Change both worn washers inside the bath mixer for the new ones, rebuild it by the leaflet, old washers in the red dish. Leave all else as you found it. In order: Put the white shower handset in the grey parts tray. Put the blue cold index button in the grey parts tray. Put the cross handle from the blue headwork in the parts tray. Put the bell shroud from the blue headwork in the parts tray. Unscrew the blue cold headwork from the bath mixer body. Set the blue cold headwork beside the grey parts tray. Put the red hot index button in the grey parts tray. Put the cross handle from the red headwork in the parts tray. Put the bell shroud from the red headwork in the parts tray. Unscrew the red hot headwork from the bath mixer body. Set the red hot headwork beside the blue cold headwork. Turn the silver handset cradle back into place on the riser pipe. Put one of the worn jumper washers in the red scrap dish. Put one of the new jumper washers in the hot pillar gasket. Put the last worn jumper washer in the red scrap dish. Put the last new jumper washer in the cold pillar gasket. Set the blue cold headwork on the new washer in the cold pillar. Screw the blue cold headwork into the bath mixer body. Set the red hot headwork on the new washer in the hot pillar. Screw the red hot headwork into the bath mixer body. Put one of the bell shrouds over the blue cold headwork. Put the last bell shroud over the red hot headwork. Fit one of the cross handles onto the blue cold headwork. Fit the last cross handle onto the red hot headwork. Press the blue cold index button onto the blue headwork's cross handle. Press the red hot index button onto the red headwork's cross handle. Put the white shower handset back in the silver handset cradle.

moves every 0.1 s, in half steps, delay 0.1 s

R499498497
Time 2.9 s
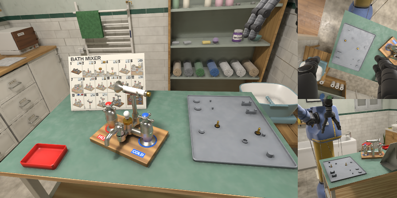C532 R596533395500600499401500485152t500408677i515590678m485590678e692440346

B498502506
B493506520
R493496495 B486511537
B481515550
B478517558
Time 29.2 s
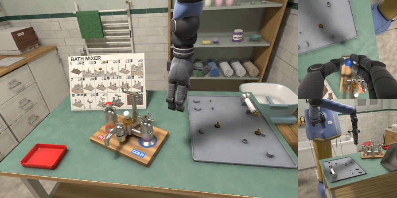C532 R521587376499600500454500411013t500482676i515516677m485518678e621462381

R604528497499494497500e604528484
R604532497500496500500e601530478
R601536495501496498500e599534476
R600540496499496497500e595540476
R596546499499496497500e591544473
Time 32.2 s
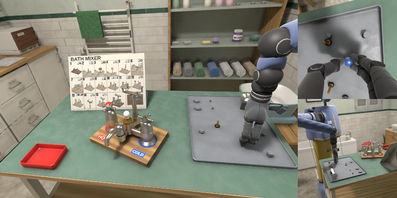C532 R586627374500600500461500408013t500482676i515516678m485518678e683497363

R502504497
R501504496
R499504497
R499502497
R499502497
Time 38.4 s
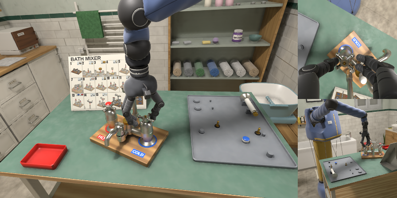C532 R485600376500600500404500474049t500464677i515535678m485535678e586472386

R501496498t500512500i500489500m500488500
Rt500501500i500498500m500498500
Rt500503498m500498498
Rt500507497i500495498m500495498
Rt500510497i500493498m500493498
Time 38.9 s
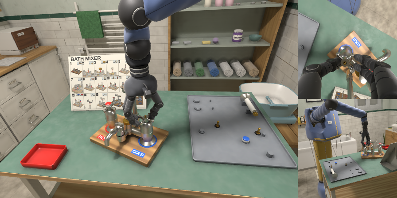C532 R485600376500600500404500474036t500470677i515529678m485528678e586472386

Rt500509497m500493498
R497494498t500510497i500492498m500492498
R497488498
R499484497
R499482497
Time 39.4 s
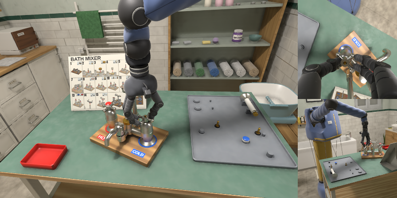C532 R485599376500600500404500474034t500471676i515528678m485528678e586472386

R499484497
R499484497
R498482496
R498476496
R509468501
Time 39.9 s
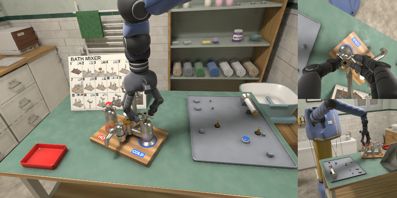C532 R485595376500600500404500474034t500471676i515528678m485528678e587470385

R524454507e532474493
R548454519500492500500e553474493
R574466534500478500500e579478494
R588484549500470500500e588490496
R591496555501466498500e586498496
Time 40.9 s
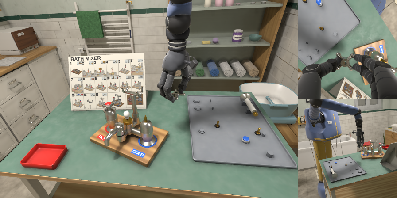C532 R517588396499600500421499438034t500471676i515528678m485528678e621463382

R566526577501456498500e534518500
R562532579501456498500e527516499
R558534582503458499500e528534505
R551538581503460499500e524552512
R548544582503462499500
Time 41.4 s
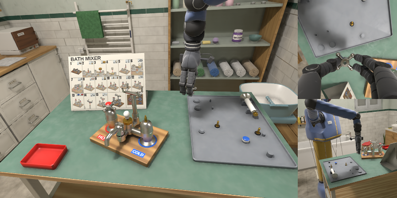C532 R537597420500600499457499410034t500471676i515528678m485528678e631468381

R542550580503466499500e501552516
R535554580503470499500e496564519
R527560573503480499500
R520566563503490499500
R509560543e486568517
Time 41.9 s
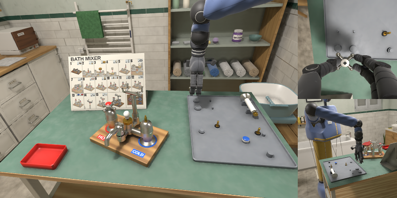C532 R548612443500600498485498401034t500471676i515528678m485528678e632482385

R505548521e496562512
R503532507e497542508
R497516501e495520504
R497506498
hold
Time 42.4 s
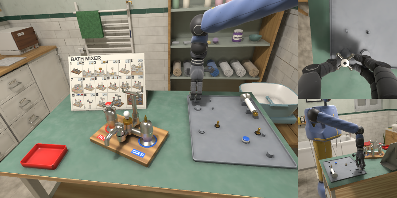C532 R550624450500600499487499401034t500471676i515528678m485528678e630493388

hold
hold
R499498497
R504498498
R508496496
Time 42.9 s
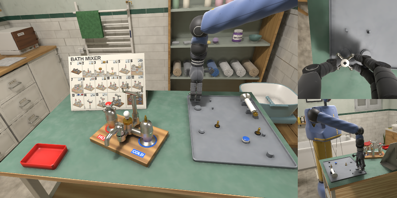C532 R550625450500600500487500401034t500471676i515528678m485528678e630494388

R509496494
R509498494
R509500497
R509500497
R508502496
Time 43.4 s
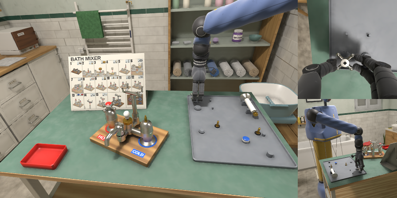C532 R553626449500600500487500401034t500471676i515528678m485528678e632494387

R506504495
R503504495
R501504498
R498502499
R499502497
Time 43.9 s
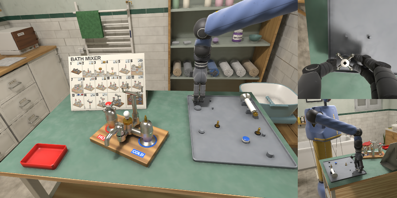C532 R554628449500600500487499401034t500471676i515528678m485528678e633495387

R499500497
R499500497
R499496497
hold
hold
hold
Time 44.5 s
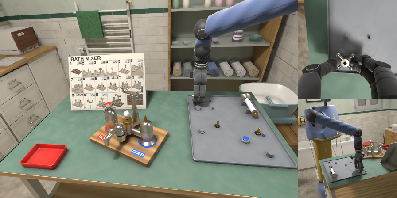C532 R554628449500600500487500401034t500471676i515528678m485528678e633495387

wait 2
Rt500505499i500495499m500496499
Rt500501500i500499500m500499500
Rt500499500i500501500m500501500
Rt500498500i500503500m500503500
Rt500497500i500504500m500504500
Rt500495500i500505500m500506500
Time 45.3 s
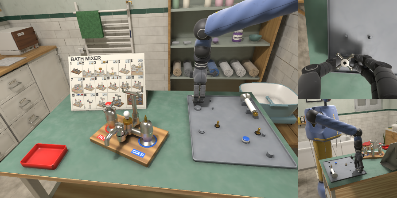C532 R554628449500600500487500401039t500469677i515531678m485530678e633495387

Rt500495500
hold
Rm500501500
hold
R498486496501502498500
R497462491
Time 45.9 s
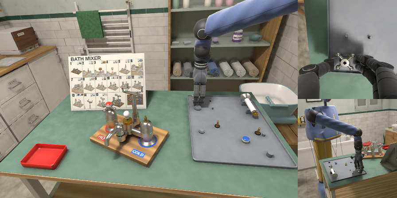C532 R554628449500600500487500401049t500464677i515535678m485535678e633495387

R491440474503506499500
R485428451502518501500
R475426431500530500500
R469432422498542499500e510476492
R462440422497548501500e503480495
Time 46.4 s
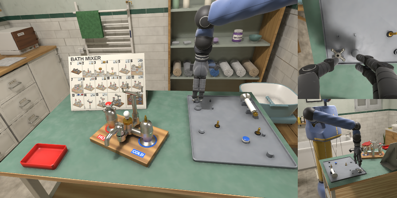C532 R551614440500600502473502404049t500463677i515535678m485535678e639489385

R455444420497552501500e493470495
R454446419497556501500e482454495
R449446419497558501500e477464498
R444450420497560501500e471466499
R440454422497560501500e460458499
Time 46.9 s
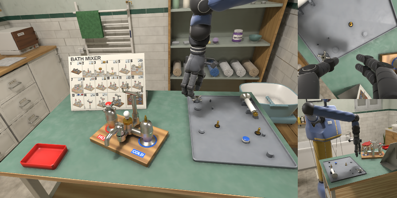C532 R541600421500600502434501425049t500463677i515535678m485535678e638479383

R436454424497560501500e456466501
R432456426499560502500e451466500
R429462427499560502500e441456498
R427464430497556501500e438466501
R423468432497554501500e437488507
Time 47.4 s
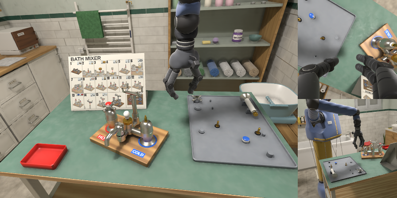C532 R523587399500600502403501478049t500463677i515535678m485535678e625466382

R418474436499550502500e428480501
R413480440499544502500e417464493
R411488443499536502500e410476496
R414502448499524502500e419502505
R424520459499510502500e425522509
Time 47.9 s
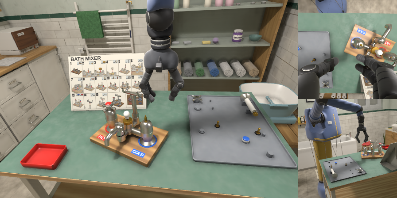C532 R500581382501600501402500522049t500463677i515535678m485535678e603458381

R441532473e440528509
R464532485
R486526493
R496516495
R498508496
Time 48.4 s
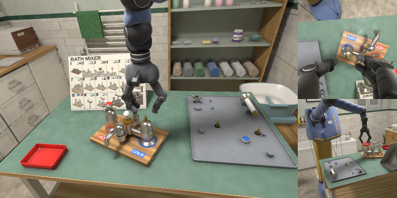C532 R487589376501600500403500526049t500463677i515535678m485535678e589463383

R498502496
hold
hold
hold
R499516497t500497500i500504500m500504500
R501534496
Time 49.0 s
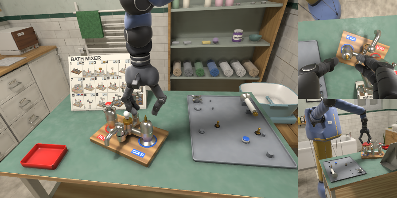C532 R487591376500600501403500526049t500463677i515535678m485535678e588464384

R499544497t500497500i500503500m500503500
R501544498e490528508
R501546498e490528508
R499542497e490530508
R499534497
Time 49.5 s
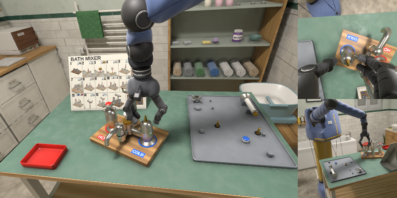C532 R487602376500600500403500526056t500460677i515538678m485538678e586471386

R499524497
R499514497
R499508497
R499504497
hold
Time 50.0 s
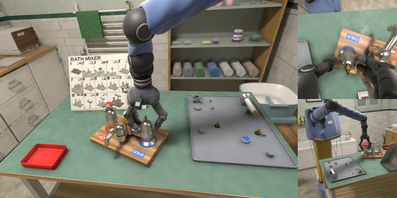C532 R487609376500600500403500526056t500460677i515538678m485538678e585476387

hold
hold
Rt500509500i500491500m500491500
Rt500512500i500488500m500488500
R502498497t500504500i500497500m500497500
Rt500503499i500499499m500499499
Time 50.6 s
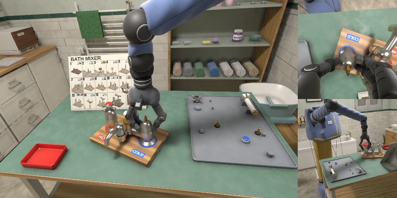C532 R487609376500600500403500526041t500467677i515531678m485531678e585476387

R499498497t500507497i500495498m500495498
Rt500513496i500490497m500490497
R498490499
R499480497t500512497i500489498m500489498
R499464497
R499446497
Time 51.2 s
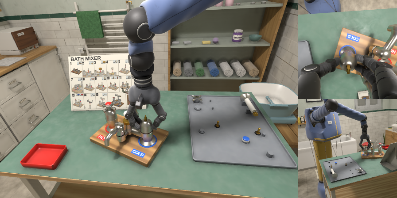C532 R487608376500600500403500526040t500469676i515531677m485531677e586475387

R498432496e508460489
R496428495e509458487
R504430498e514464487
R517436500e527468489
R540448506e547472491
